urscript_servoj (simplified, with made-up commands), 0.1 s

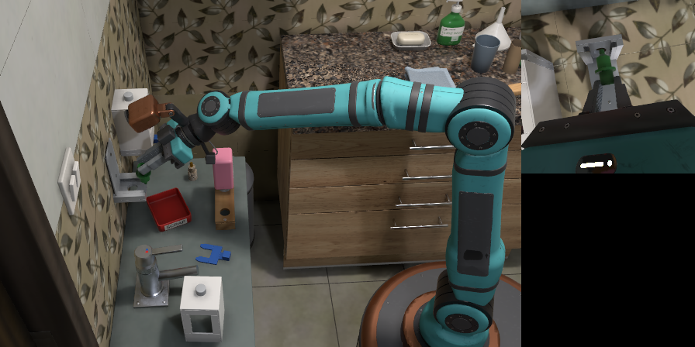R joints 5 6 103 58 31 -72, 868 32 214, 75 38 -54, -45 89 0, 22. Camera 365 931 1202, 17 -68 -72, -97 -24 0
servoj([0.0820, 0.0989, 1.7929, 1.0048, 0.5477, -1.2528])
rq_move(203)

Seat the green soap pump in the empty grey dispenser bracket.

servoj([0.0685, 0.1376, 1.7510, 1.0055, 0.5349, -1.2451])
rq_move(255)
